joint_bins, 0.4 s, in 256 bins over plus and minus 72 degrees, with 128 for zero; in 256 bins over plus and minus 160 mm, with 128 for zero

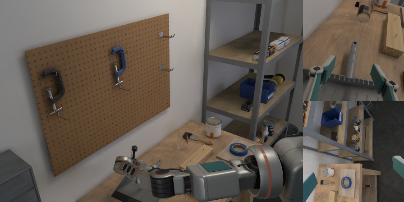R joints 151 48 -84 102 -124 136 44, 426 -289 651, 68 0 -73, -45 -78 -42, 144. L joints 98 96 -118 70 -41 66 -110, 489 699 119, 67 -47 -57, -58 -81 0, 75. Torso joints 359. Camera -839 732 1176, 89 -5 -44, -7 -100 -4

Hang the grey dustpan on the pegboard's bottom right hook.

128 128 128 128 128 128 128 255 121 119 118 123 151 120 115 103 128
